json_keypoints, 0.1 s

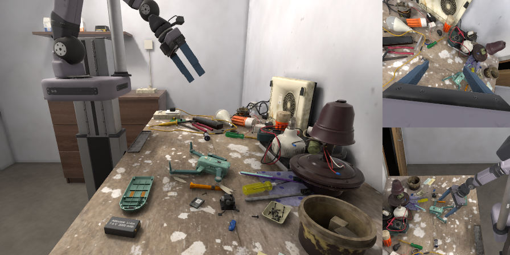R 105 486 1052, 3 59 -81, 92 30 26, 112. Camera 885 477 1095, -95 -1 -30, -1 100 0
{"arm": {"points": [101.1, 415.1, 1148.9, 44.6, 465.8, 1034.9, 165.7, 505.8, 1069.2]}}

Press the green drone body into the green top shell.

{"arm": {"points": [133.7, 428.7, 1110.2, 80.6, 484.2, 998.0, 203.5, 507.9, 1024.6]}}
